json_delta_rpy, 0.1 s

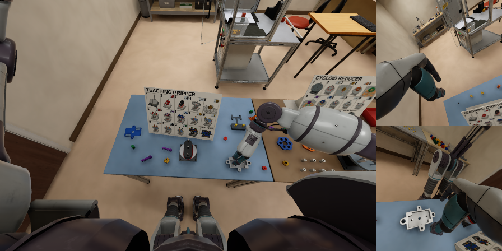R 284 -259 124, -3 2 -100, -77 64 3, 56, tips 21 6 153, 21 109 155, 9 54 93. L 663 182 651, 0 0 -100, -100 0 0, 12, tips 22 -35 154, 23 -81 155, 9 -54 93. Base. Head 0 60. Camera 99 0 748, 50 0 -87, 0 -100 0

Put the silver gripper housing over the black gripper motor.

{"right": {"position": {"x": -1.3, "y": -3.5, "z": -15.4}, "rotation": {"roll": -0.1, "pitch": -0.2, "yaw": 3.3}}}
